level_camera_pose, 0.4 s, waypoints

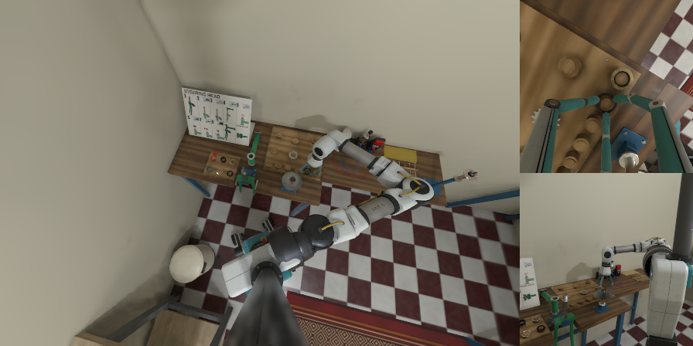R 287 985 393, 0 100 0, -22 0 -97, 32, tips 0 -22 199, 20 11 199, -19 11 199. Base. Camera 1783, 0 93 36, 100 0 0
R572746348500600500478500403032t500500500i500500500m500500500 B500500500

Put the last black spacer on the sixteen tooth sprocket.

R567719344500600500478500403028i498499499m502499499
